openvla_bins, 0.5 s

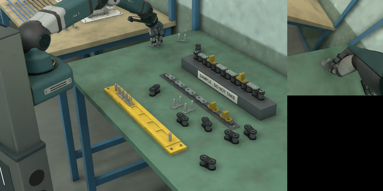R 62 -257 2296, 5 86 50, 55 -44 71, 2, tips 15 36 124, 21 54 125, 4 53 126. Base. Camera 950, -5 -86 -50

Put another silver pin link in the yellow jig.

127 115 121 128 128 128 0 128 127 129 127 129 129 128 128 128 128 128 128
